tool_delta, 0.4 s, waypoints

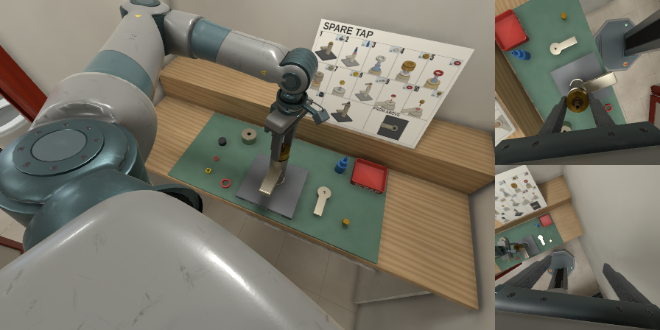R 416 -57 94, 12 99 -7, 54 -12 -83, 128. L 99 534 415, 0 100 0, -65 0 -76, 51. Base. Head 44 56. Camera 719, 0 83 56, 100 0 0

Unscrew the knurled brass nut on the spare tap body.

R500500500 L499499500501499500517 B500500500 E499500
